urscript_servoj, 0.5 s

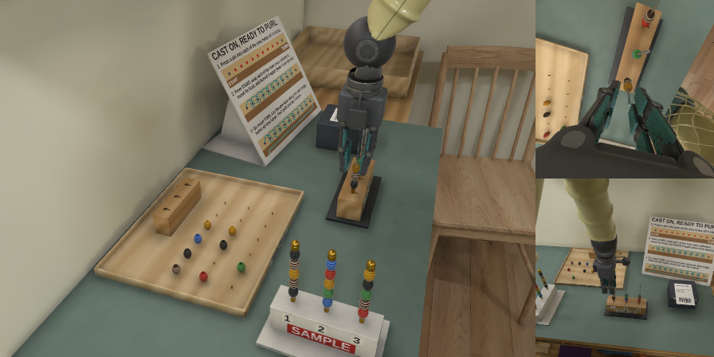R joints 150 9 0 121 -16 -30 -85, 627 -266 949, 0 0 -100, -100 -9 0, 26. Torso joints 602. Base. Camera 454 513 1443, 35 -75 -57, -91 -42 0
servoj([2.6233, 0.1559, 0.0068, 2.1097, -0.2816, -0.5252, -1.4886])
rq_move(196)
set_torso([0.602])
set_base([0.000, 0.000, 0.0000])

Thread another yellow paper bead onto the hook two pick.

servoj([2.7453, 0.1460, 0.0537, 2.0198, -0.2328, -0.7438, -1.4957])
set_base([0.000, 0.000, -0.0001])
